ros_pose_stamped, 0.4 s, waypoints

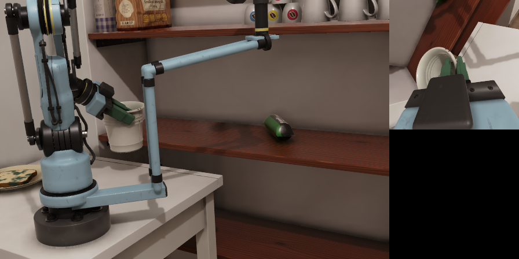R 292 -158 110, 25 -77 -59, -92 1 -40, 16. Camera -1015 -71 380, 95 -20 -24, -21 -97 -6
pose: {position: {x: 0.2917, y: -0.1581, z: 0.1100}, orientation: {x: 0.564, y: -0.689, z: 0.423, w: 0.167}}
gripper: {position: 0.0159}

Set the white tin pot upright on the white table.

pose: {position: {x: 0.2530, y: -0.0907, z: 0.0621}, orientation: {x: 0.548, y: -0.704, z: 0.416, w: 0.176}}
gripper: {position: 0.0000}
